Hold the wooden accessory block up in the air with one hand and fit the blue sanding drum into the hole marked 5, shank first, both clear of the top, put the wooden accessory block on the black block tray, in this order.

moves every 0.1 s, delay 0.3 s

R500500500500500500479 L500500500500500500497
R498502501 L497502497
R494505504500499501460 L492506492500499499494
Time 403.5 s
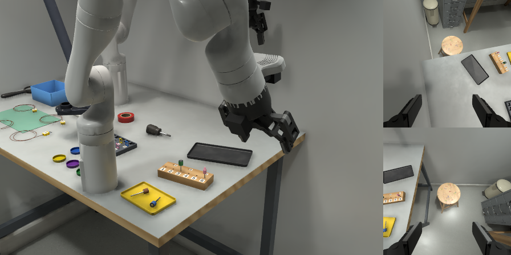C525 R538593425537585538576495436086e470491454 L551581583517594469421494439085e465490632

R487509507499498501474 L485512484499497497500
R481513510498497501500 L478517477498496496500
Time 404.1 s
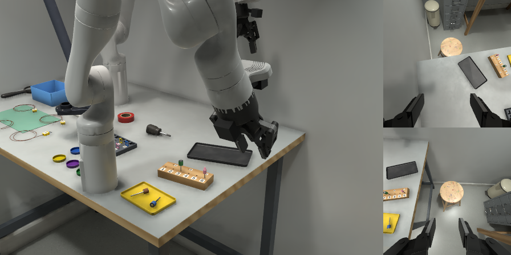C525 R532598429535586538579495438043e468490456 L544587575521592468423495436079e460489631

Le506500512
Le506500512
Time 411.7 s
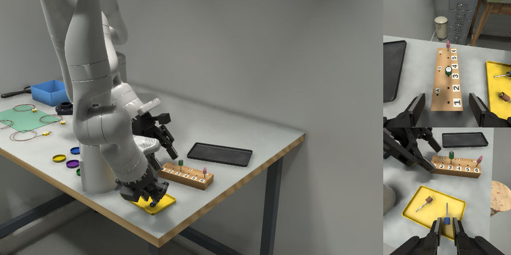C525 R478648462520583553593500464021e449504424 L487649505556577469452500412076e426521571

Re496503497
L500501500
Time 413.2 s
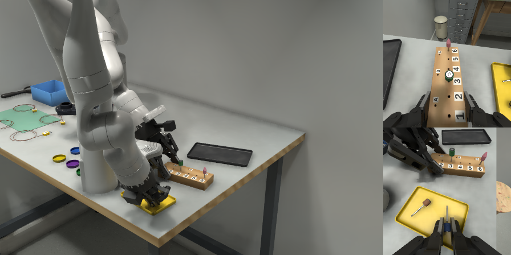C525 R479651464520583553593500464012e445508418 L489652503556577469451500413055e427525568

R517465512494499502500 L505477507
R524467517491499502500 L507481511
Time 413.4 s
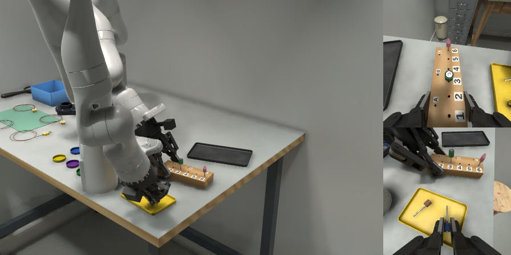C525 R479649464520583552593500464012e444505421 L489651503556577469451500413055e428524569

R526472519490499502500 L508486512
R525476519491500502500 L508487511
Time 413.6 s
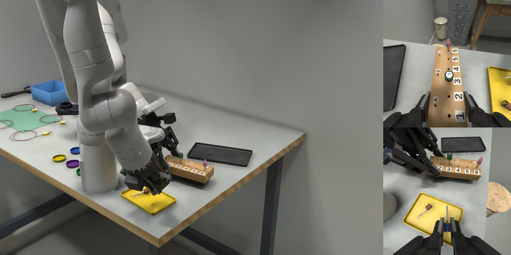C525 R480641465520584550593500464012e444498432 L489645504556577469451500413055e430520572

R523478518491500502500 L507489511500499499500
R521480516491499501500 L507490511
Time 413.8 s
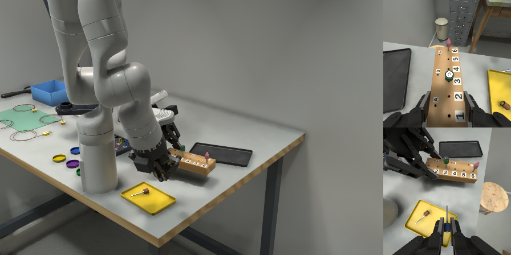C525 R486633469517588544594499465012e447489447 L491641507556577469451500413055e431516575

R520482515491499501500 L506490511
R518484514492499502500e495495533 L507491511
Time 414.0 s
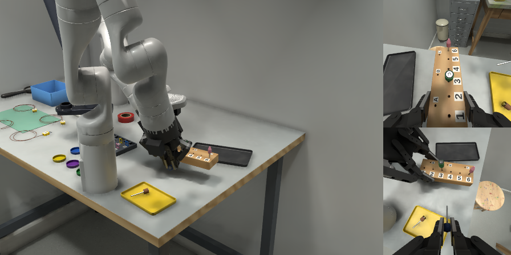C525 R491628473515591537594499465012e448484461 L493639509556577469451500413055e432514578

R515486512493500502500e495497526 L506492508
R514488511493500501500e494498518 L505493508
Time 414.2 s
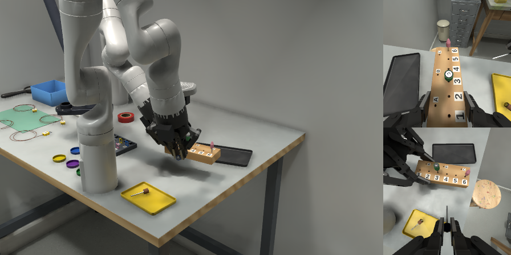C525 R496623477514594530594497466012e447482472 L494636511556577469452500412055e432512579

R514488512493499501500e495499512 L504494507
R513489511493499502500e497499508 L503495504
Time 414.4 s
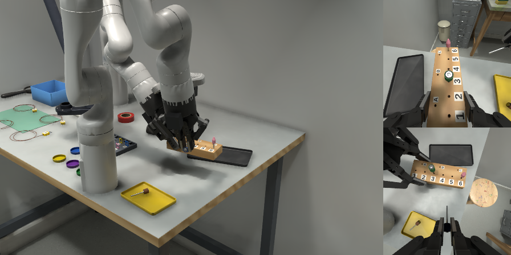C525 R500620480512596524594497467012e446481479 L496634514557576469452500412055e432510581

R512490511493499502500 L501497503
R513490511493500502500 L501497502
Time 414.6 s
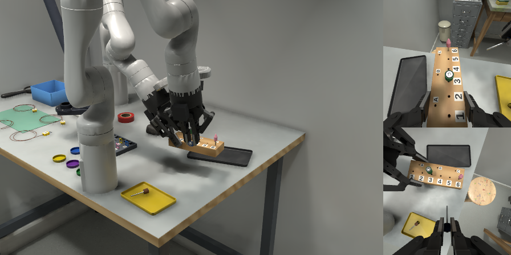C525 R503617482511598519594496467012e445480484 L497633516556577469452500412055e433508583

R512490511493500502500
R511491512492499502500
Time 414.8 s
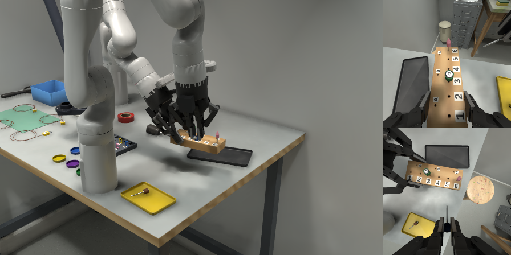C525 R505615484510598515594495468012e444480486 L498632517557576469452500412055e433507584

R511491513491499503500e512501503
R511491513491499503500e517501504
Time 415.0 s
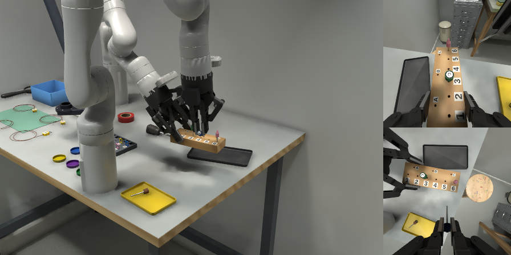C525 R508613487508599510595495468012e444480486 L498631517557577469452500412055e433507585

R513491515489499504500e522502505
R512491515488499504500e527503507
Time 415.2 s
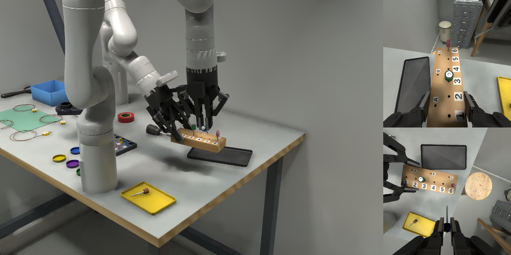C525 R511610490506600502595495469012e445480486 L498631517557577469452500412055e434507585

R511493515488499504500
R510495515488499503500
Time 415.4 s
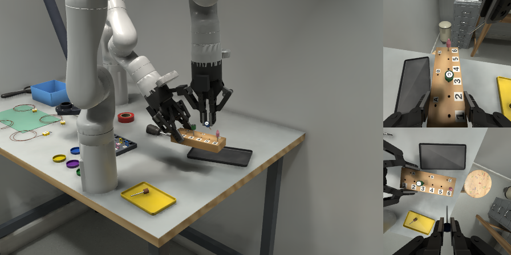C525 R514608493504600496595495470012e448480487 L498631517557577469452500412055e434507585

R508497515488500503500
R506498515487499504500
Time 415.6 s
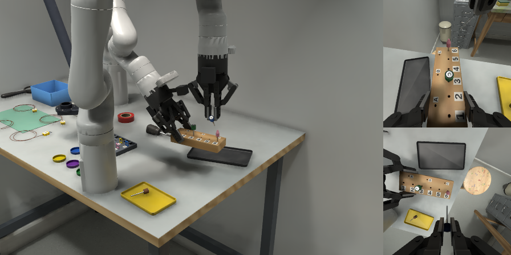C525 R516606495502599489595495471012e454481488 L498631517557577469452500412055e434507585

R505500514487499504500
R503502513488499504500
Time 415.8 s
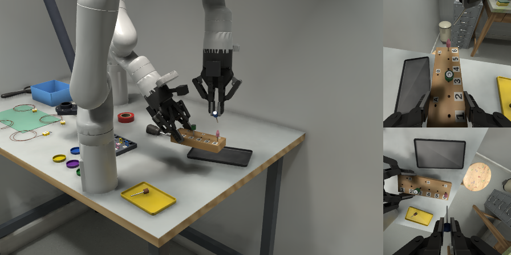C525 R518605498499598480596495472012e461482490 L498631517557577469452500412055e434507585

R502503513488499505500
R500505512488500505500
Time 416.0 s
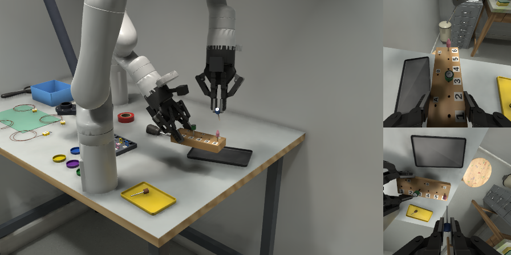C525 R520604503496595469596495473012e468484493 L498631517557577469452500412055e434507585

R498507511488500505500
R497509511488499504500
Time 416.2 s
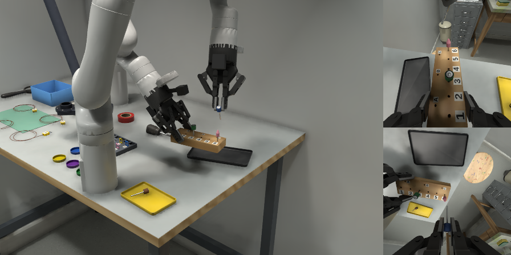C525 R521604505494592460596495474012e475486498 L498631517557577469452500412055e434507585

R495510511488499504500
R493512510488499505500
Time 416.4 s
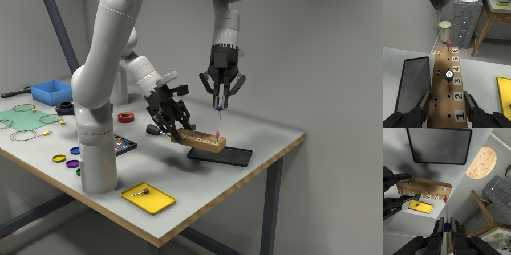C525 R521605508491587452597496474012e482489503 L498631517557577469452500412055e434507585

R493514509488500505500
R493514505490500504500
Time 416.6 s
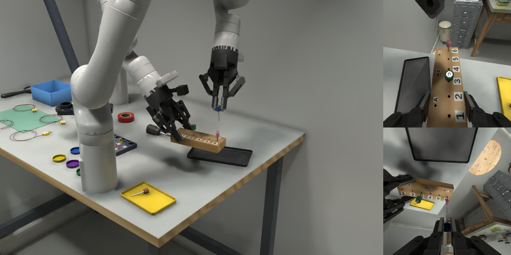C525 R521606511488582444597497475012e487493510 L498631517557577469452500412055e434507585

R493513499492500503500
R493512492496500502500
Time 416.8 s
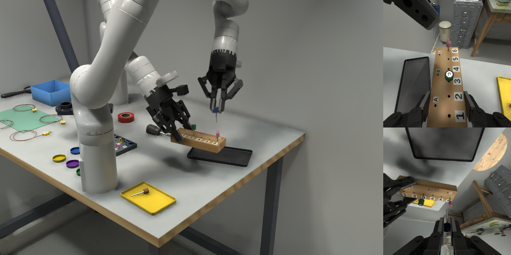C525 R519609513486576437597498476012e493498516 L498631517557577469452500412055e434507585

R495510488
R497507490500500500500
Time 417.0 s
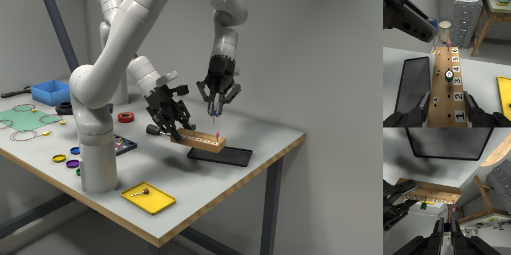C525 R518612515483570431597499476012e497503523 L498631517557577469452500412055e434507585

R498504493
hold
